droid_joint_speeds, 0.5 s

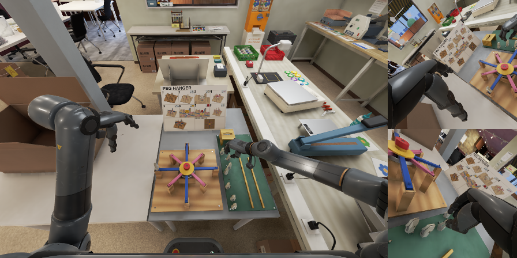R joints 31 62 -68 82 -59 11 119, 546 -196 79, 13 11 -99, 73 66 17, 14, tips 17 32 124, 25 62 125, 6 62 124, -13 40 66. L joints 6 20 4 140 30 -107 2, 459 253 342, -1 1 -100, -94 34 1, 96, tips 17 13 122, 29 -106 123, 6 -107 125, -18 -107 121. Torso joints 747. Base. Head 0 49. Camera 128 0 756, 66 0 -75, 0 -100 0

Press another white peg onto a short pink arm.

[-0.09, -0.11, 0.07, -0.12, 0.03, 0.00, -0.13, 0.89, 0.000, 0.007, -0.001, 0.001, -0.004, -0.001, 0.000, -0.004, 0.000, 0.000, 0.000, 0.000, 0.00, 0.00, 0.00, 0.00, 0.00, 0.00, 0.00, 0.00, 0.000, 0.000, 0.000, 0.000, 0.000, 0.000, 0.000, 0.000, 0.000, 0.000, 0.000, 0.000, 0.000, 0.000, 0.000, 0.000, 0.00, 0.00]
